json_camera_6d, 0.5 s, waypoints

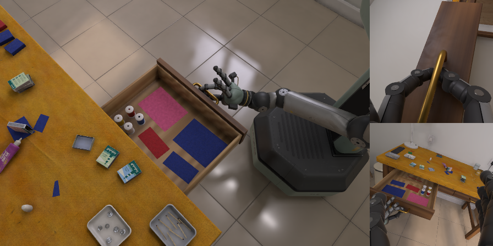R 145 -493 697, -61 78 -16, -78 -62 -10, 126, tips 0 -75 145, 23 74 147, 0 74 147, -23 74 147. L 62 -118 941, -95 -17 -26, -31 39 87, 0, tips 0 14 144, 23 -98 133, 0 0 144, -23 -98 133. Camera 841, -2 -43 -90
{"right": {"position": [0.145, -0.493, 0.697], "rotation": [0.172, -0.063, -0.983, -0.776, -0.623, -0.096], "gripper": 0.126, "thumb": [0.000, -0.075, 0.145], "index": [0.023, 0.074, 0.147], "middle": [0.000, 0.074, 0.147], "ring": [-0.023, 0.074, 0.147]}, "left": {"position": [0.062, -0.118, 0.941], "rotation": [0.048, -0.906, 0.419, -0.308, 0.386, 0.870], "gripper": 0.000, "thumb": [0.000, 0.014, 0.144], "index": [0.023, -0.098, 0.133], "middle": [0.000, 0.000, 0.144], "ring": [-0.023, -0.098, 0.133]}}

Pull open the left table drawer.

{"right": {"position": [0.145, -0.493, 0.697], "rotation": [0.173, -0.061, -0.983, -0.776, -0.624, -0.097], "gripper": 0.126, "thumb": [0.000, -0.075, 0.145], "index": [0.023, 0.074, 0.147], "middle": [0.000, 0.074, 0.147], "ring": [-0.023, 0.074, 0.147]}, "left": {"position": [0.065, -0.122, 0.942], "rotation": [0.051, -0.907, 0.418, -0.310, 0.383, 0.870], "gripper": 0.000, "thumb": [0.000, 0.009, 0.143], "index": [0.023, -0.101, 0.130], "middle": [0.000, 0.002, 0.143], "ring": [-0.023, -0.101, 0.130]}}
